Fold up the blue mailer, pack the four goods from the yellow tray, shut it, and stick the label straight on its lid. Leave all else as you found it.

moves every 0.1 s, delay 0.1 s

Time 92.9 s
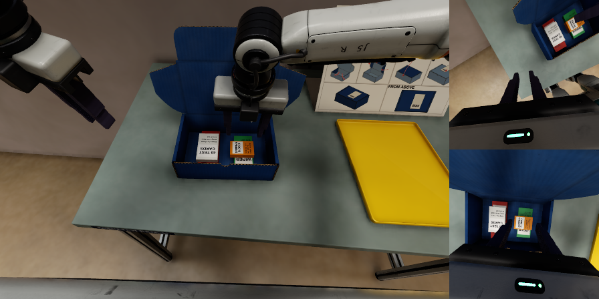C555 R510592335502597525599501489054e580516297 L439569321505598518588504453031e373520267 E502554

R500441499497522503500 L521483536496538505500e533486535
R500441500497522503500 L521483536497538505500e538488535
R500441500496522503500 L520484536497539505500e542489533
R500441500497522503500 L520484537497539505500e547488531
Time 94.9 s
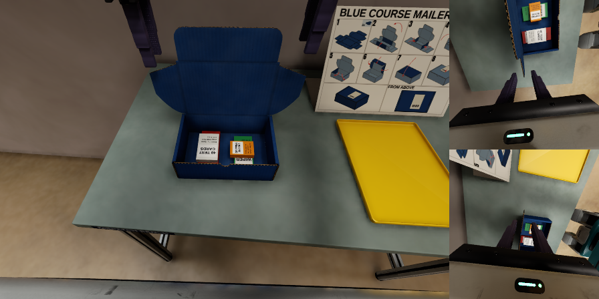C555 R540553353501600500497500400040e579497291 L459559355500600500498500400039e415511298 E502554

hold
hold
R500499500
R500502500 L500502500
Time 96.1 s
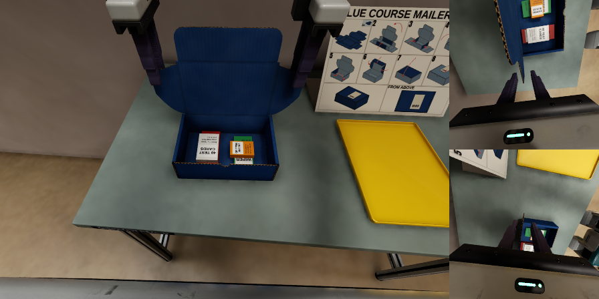C555 R540570353500600501497501400026e584504292 L459570355500600501498501400025e411517298 E502554

R499500494498513500500 L500501494498487500500
R498500489496526500500 L501501489496474500500e499497499
R496500486496533500500 L503501486496466501500
R494500484496537499500e498492498 L506501484496463501500
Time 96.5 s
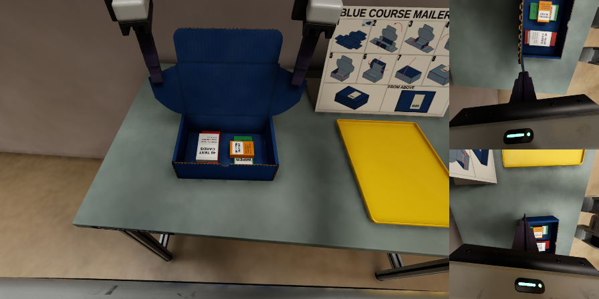C555 R539570350500600498470498404002e585503292 L459570352500600498525498403002e410516297 E502554

R491501483496539499500e498490497 L508502482496461502500
R488502482497540498500 L510503481497460502500
R486504482500540498500 L512505482499459502500
R485506483501540499500 L513506482501460501500
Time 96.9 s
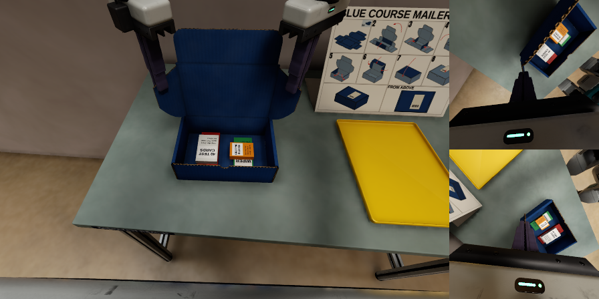C554 R535570343500600497421498438002e585499290 L463570345500600497576498435002e409516297 E502554

R484507485501538500500 L514507484502462500500e495497497
R484508487502536500500 L514508487502464499500
R486509488505530501500 L512509488504469498500
R489511488508523502500 L509511488507476498500
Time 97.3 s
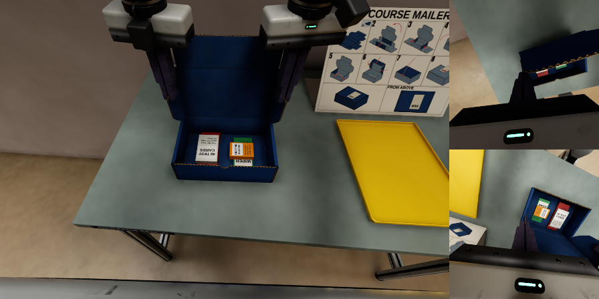C554 R529572338501600505400501491002e585493287 L469572339500600505599501486002e406514296 E502554

R493513488511513502500e505486488 L505513488510487498500
R497515487512504500500 L501515488513496499500
R499517487514500499500 L499517488514500499500
R500519488515499499500 L499519488515500500500
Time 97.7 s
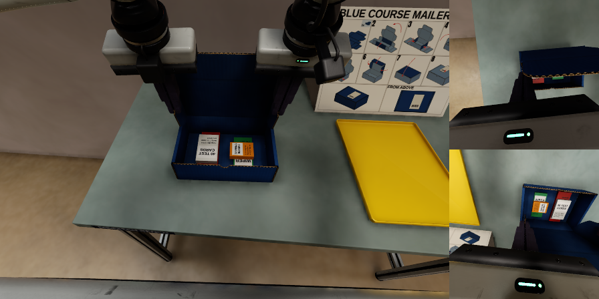C554 R527576332501596526400499508002e587486281 L471576333501597526600499503002e400515293 E502554

R500520488515499499500e499496497 L499520488515500500500e491504495
R500521489515500499500e498504505 L499520489515500500500e494505497
R500522490516500499500e490507511 L499522490516500500500
R500524491516500499500e483510517 L500523491517500500500
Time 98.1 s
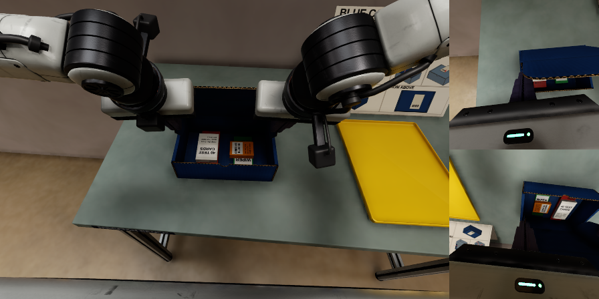C554 R527583326502585552400498507002e587483279 L471583328501586551600497502002e395516290 E502554

R500523492513500500500 L500522492513500500500
R499521494508500500500e489523521 L500520494508500500500
R499518496502500500500e498523516 L500516496
R499514498499499500520e504517509 L500512498499500500520
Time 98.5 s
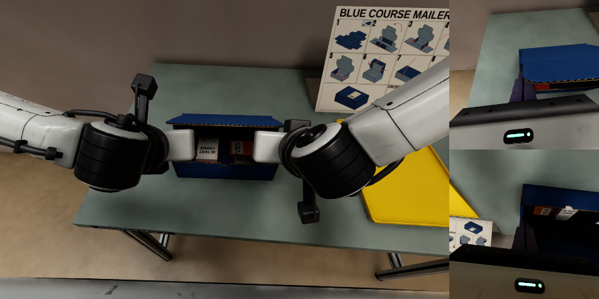C554 R527591323502573568400497506002e580490287 L471591324502573568600496502002e397524292 E502554

L501507499
R500505500497500500500
hold
hold
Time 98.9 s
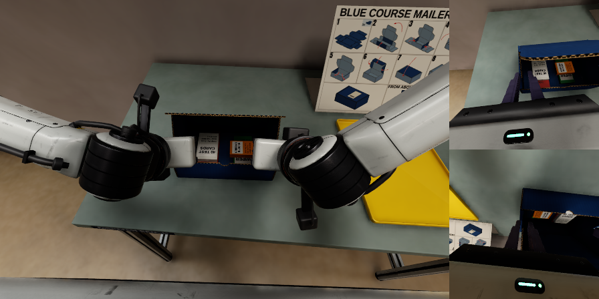C555 R527593322502573568400497506021e580494289 L471594323502574568600496502022e398526292 E502554

hold
R499498499 L499498498499500501500
R499491489497499500500 L499491489497501501500
R504484479493498499500 L495484480493501501500
